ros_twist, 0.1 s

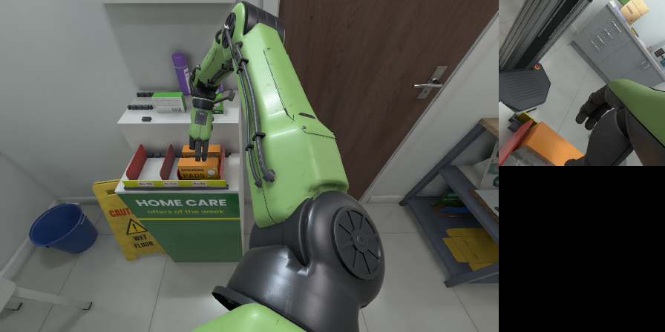R 457 -433 973, 19 11 -98, -47 88 1, 49, tips 15 14 124, 24 79 125, 6 78 125, -10 40 66. Base. Head -62 48. Camera 87 -70 1445, 32 -59 -74, -88 -47 0

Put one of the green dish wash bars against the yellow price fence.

twist: {linear: {x: -0.017, y: -0.003, z: 0.009}, angular: {x: -0.01, y: -0.03, z: 0.00}}
gripper: {position: 0.049}
thumb: {thumb_x: 0.000, thumb_y: 0.000, thumb_z: 0.000}
index: {index_x: 0.000, index_y: 0.000, index_z: 0.000}
middle: {middle_x: 0.000, middle_y: 0.000, middle_z: 0.000}
ring: {ring_x: 0.000, ring_y: 0.000, ring_z: 0.000}
cmd_vel: {linear: {x: 0.018, y: 0.000}, angular: {z: 0.08}}
head: {pan: 0.00, tilt: 0.00}
